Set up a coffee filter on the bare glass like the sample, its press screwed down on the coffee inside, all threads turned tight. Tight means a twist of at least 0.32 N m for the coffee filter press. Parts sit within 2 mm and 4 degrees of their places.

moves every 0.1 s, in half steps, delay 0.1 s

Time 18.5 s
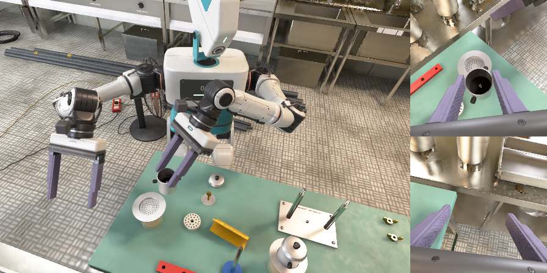C543 R419645337488577437402500519104e385635425 L479635350450577461438499578051e572620406

L496502482
hold
L500500500
hold
L496500498
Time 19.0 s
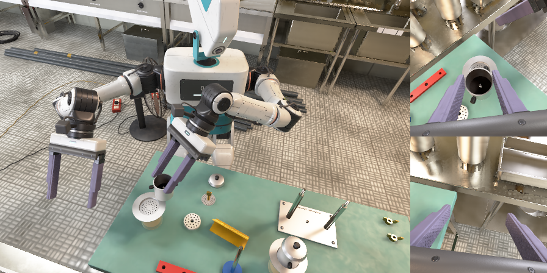C543 R419645337488577437402500519104e385635426 L478635347450577460438500578051e569619406

L484504487
L469506478
L463510472
L463512470
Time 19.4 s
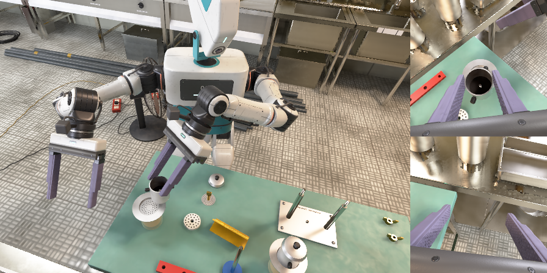C543 R419645337488577437402500519104e385635426 L474636344450577460438500578051e565618406

L471514477
L482514487
L492514494
L498514499
